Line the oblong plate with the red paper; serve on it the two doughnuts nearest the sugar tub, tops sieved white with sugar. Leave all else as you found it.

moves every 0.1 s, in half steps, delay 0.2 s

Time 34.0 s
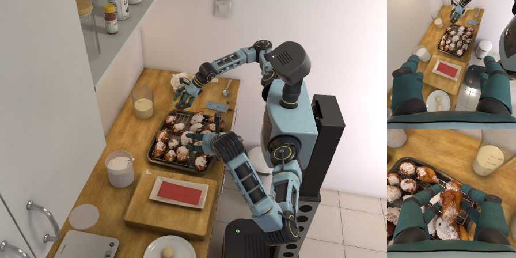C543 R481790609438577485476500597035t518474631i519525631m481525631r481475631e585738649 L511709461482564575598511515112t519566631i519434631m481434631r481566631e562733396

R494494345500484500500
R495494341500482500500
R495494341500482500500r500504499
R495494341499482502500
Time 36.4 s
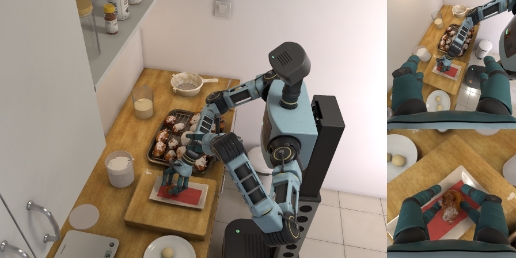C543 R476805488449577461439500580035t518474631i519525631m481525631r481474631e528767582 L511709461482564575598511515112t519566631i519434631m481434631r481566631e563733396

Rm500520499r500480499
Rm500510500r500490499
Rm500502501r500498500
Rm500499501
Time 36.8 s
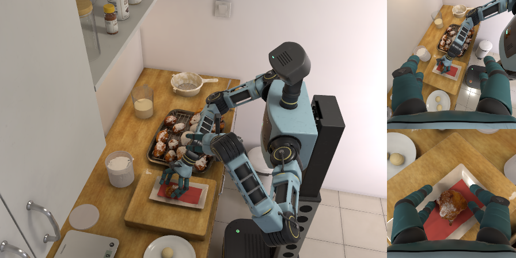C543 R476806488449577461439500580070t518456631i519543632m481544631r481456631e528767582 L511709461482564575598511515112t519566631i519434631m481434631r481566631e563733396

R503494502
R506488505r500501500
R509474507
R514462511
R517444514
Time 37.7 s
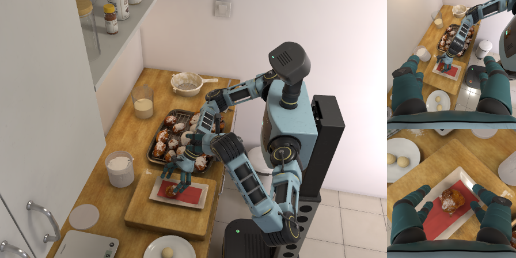C543 R478797490449577461439500580075t518455631i519546631m481546631r481454631e527765585 L511709461482564575598511515112t519566631i519434631m481434631r481566631e563733396

R511454509
R506474505
R505488504
hold
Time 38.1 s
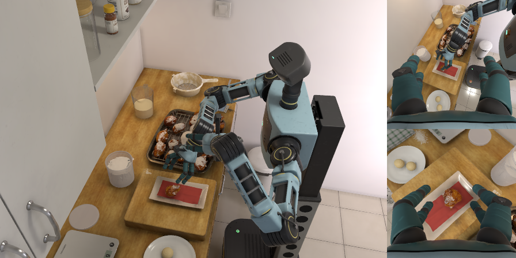C543 R480786492449577461439500579075t518455631i519546631m481546631r481454631e525761586 L511709461482564575598511514112t519566631i519434631m481434631r481566631e562734396

hold
hold
R505500514t500510500i500490500m500489500r500511500
R508500529t500503500i500495500m500495500r500505500
R514502557t500503500i500497500r500504500
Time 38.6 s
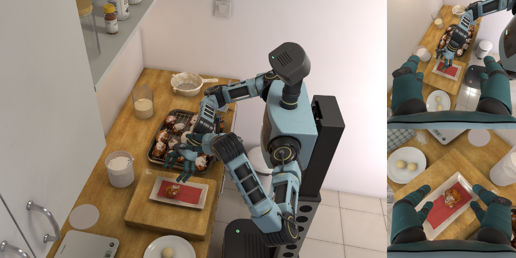C543 R481784492449577461439500580075t518455631i519546631m481546631r481454631e525761586 L511709461482564575598511515112t519566631i519434631m481434631r481566631e562734396

R519504583t500504500i500496500m500496500r500505500
R524506610i500495500
R527508628500498500500m500495500
R530510637t500503500i500496500m500496500r500505500
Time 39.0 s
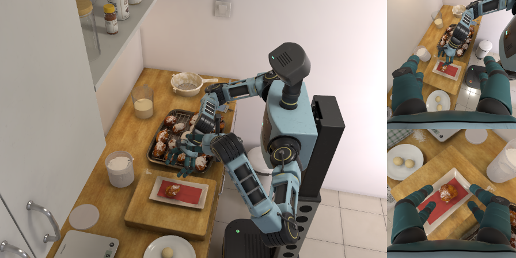C543 R482785499449577461439500580064t518460631i519540631m481540631r481460631e526762594 L511709460482564575598511515112t519566631i519434631m481434631r481566631e562734396

R530510640t500505499i500493499m500492499r500508499
R530510640t500500499i500499500m500499500r500501500
R530510640t500499500i500501500r500498500
R530512640
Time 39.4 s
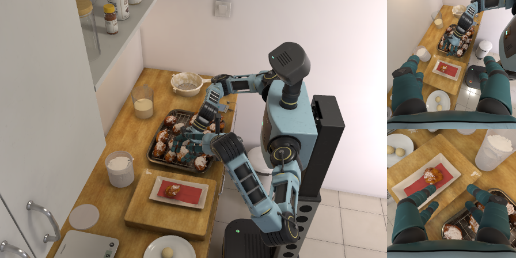C543 R486786521449576460439500579053t518466631i519534631m481535631r481467631e535762614 L511709461482564575598511515112t519566631i519434631m481434631r481566631e562734396

R529510642
R530510643
R530510643501498498500
R532510641
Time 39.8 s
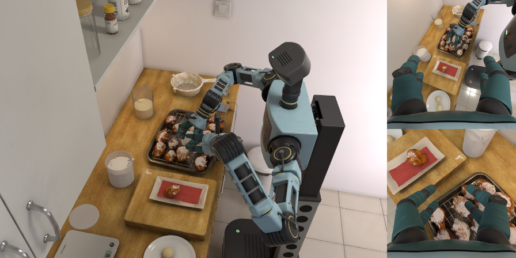C543 R491788544449576460439500579054t518465631i519535631m481535631r481465631e552758634 L511709461482564575598511515112t519566631i519434631m481434631r481566631e562734396

R530510640
R530510640
R529510642
R529508642
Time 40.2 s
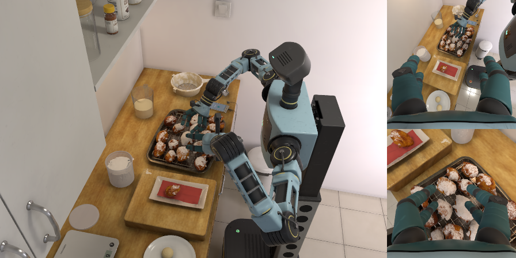C543 R497790570450577460438500578054t518465631i519535631m481535631r481465631e580742648 L511709461482564575598511514112t519566631i519434631m481434631r481566631e562734396

R527508641
R527508641
R530510640
R530508640502498501500
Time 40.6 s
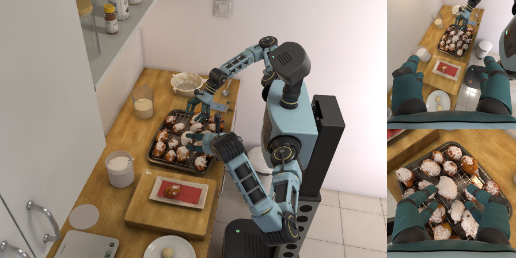C543 R501791591450577460438500578054t518465631i519535631m481535631r481465631e594731649 L511709461482564575598511514112t519566631i519434631m481434631r481566631e562734396

R530508637
R527508628
R525508611
R519506583
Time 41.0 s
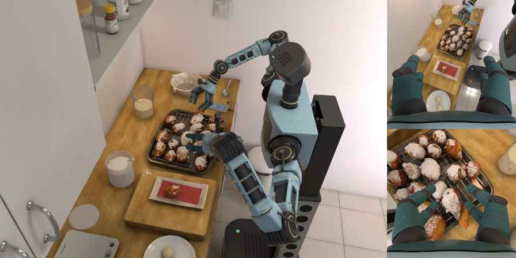C543 R505793615450577460437500578054t518465631i519535631m481535631r481465631e604723646 L511709461482564575598511514112t519566631i519434631m481434631r481566631e562734396

R514504557
R508502532
hold
R503500502500500500500
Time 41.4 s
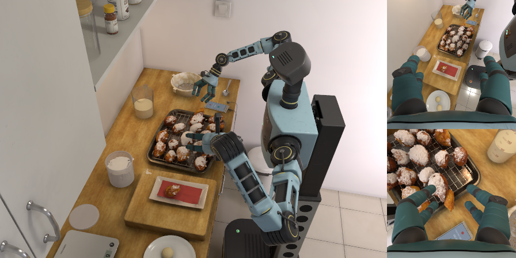C543 R509794631450576459437500578054t518465631i519535631m481535631r481465631e607724646 L511709461482564575598511515112t519566631i519434631m481434631r481566631e562734396

R503498500
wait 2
R500506497497500498500t500505500i500495500m500495500r500505500
R499516494492500494500
R496532489486500489500t500505500i500495500m500495500r500505500
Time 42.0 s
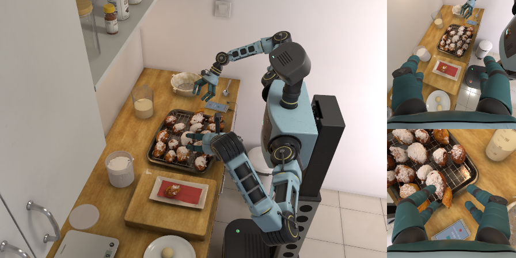C543 R509794632450577459437500578054t518465631i519535631m481535631r481465631e607724645 L511709461482564575598511515112t519566631i519434631m481434631r481566631e562734396

R492548484480500484500t500501500i500498500m500498500r500502500
R489558484478500480500t500505499i500493499m500493499r500507499
R488562483478500480500t500502500i500497500m500498500r500503500
R491558485483500486500t500504499i500495499m500494499r500505499
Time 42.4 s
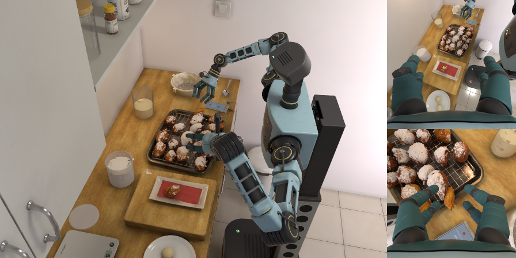C543 R508799631454576454437509577045t518470631i519531631m481531631r481469631e603727647 L511709461482564575598511515112t519566631i519434631m481434631r481566631e562734396

R494552485489500491500t500500501i500501500m500501500r500499500
R497542490i500501500m500501500
R499534492t500499500
R499524494
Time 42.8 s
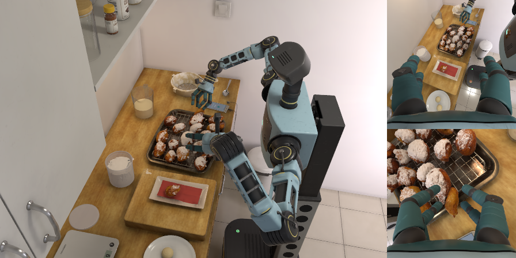C543 R506810628462574445439524575038t518473631i519527631m481527631r481473630e594734649 L511709461482564575598511515112t519566631i519434631m481434631r481566631e562734396

R498516496
hold
hold
hold
